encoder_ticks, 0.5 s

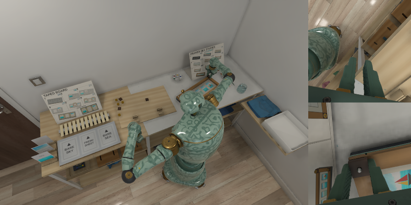R joints 51 94 -55 63 127 -92 -83, 334 -725 49, 0 -1 -100, -98 18 0, 29. L joints 81 82 -56 139 142 -126 13, 342 328 146, 0 0 -100, 100 2 0, 14. Torso joints 247. Base. Camera -114 608 1382, 40 -42 -82, -74 -68 -1
2627,3121,1420,2769,3498,1000,1099,29,2971,2979,1407,3626,3667,614,2190,14,247,0,0,2048

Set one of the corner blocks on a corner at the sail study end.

2633,3127,1432,2781,3502,984,1110,44,2971,2980,1407,3626,3667,615,2190,14,247,0,0,2048
